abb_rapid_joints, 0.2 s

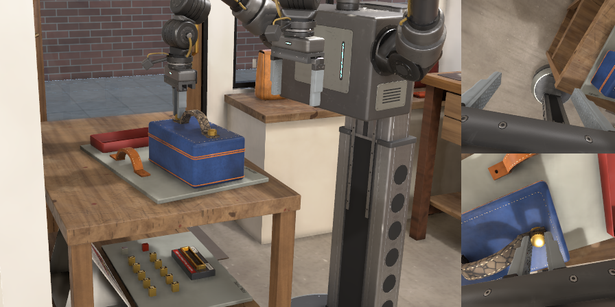R joints 128 16 -128 111 -53 25 -169, 494 -156 151, 1 0 -100, -19 -98 0, 21. L joints 143 32 -131 100 -75 41 148, 505 311 291, 0 0 -100, 0 -100 0, 110. Torso joints 707. Base. Camera 1415 1323 586, -57 -77 -30, -81 59 2
T_ROB_R: MoveAbsJ [127.6,16.4,-128.3,110.9,-53.3,24.5,-168.7], vmax, fine, tool0;
T_ROB_R: g_MoveTo 21.0;
T_ROB_L: MoveAbsJ [142.7,31.7,-131.2,100.1,-74.5,40.7,147.8], vmax, fine, tool0;
T_ROB_L: g_MoveTo 110.0;
Set_torso [706.7];
Set_base [0.0,0.0,0.0];

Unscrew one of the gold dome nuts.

T_ROB_R: MoveAbsJ [127.5,16.4,-128.2,110.7,-53.5,24.8,-168.0], vmax, fine, tool0;
T_ROB_R: g_MoveTo 11.0;
T_ROB_L: MoveAbsJ [142.7,31.7,-131.2,100.2,-74.5,40.7,147.8], vmax, fine, tool0;
